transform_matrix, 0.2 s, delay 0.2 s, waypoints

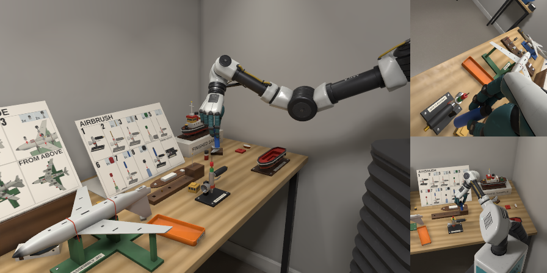R 551 -380 225, 0 0 -100, 33 94 0, 8, tips 15 34 124, 24 59 126, 7 56 126, -11 43 56, -22 42 51. Base. Camera 641 625 538, -5 -95 -31, -100 5 0
matrix: -0.942 0.335 0.000 0.551 0.335 0.942 -0.001 -0.380 -0.001 -0.001 -1.000 0.225; gripper: 0.008; thumb: 0.015 0.034 0.124; index: 0.024 0.059 0.126; middle: 0.007 0.056 0.126; ring: -0.011 0.043 0.056; little: -0.022 0.042 0.051
base: 0.000 0.000 0.000

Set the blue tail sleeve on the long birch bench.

matrix: -0.910 0.416 -0.001 0.538 0.416 0.910 0.000 -0.428 0.001 -0.001 -1.000 0.207; gripper: 0.000; thumb: 0.017 0.050 0.119; index: 0.023 0.050 0.122; middle: 0.006 0.050 0.123; ring: -0.010 0.042 0.056; little: -0.021 0.041 0.052
